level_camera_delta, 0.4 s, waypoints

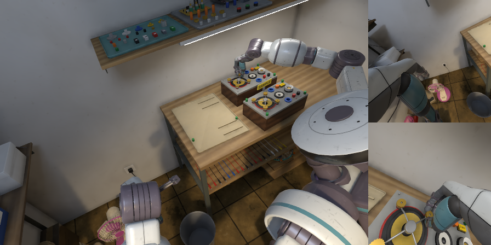R 261 804 1246, 0 100 0, -31 0 95, 12, tips 19 43 153, 34 75 154, 9 76 154. L -233 652 308, 0 100 0, 69 0 -72, 119, tips 21 14 152, 30 -130 154, 6 -130 154. Base. Camera 944, -11 69 72, 99 16 0

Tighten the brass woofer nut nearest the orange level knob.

R501500502500500500505t500496500i500503500m500504500 L500499501 B500500500
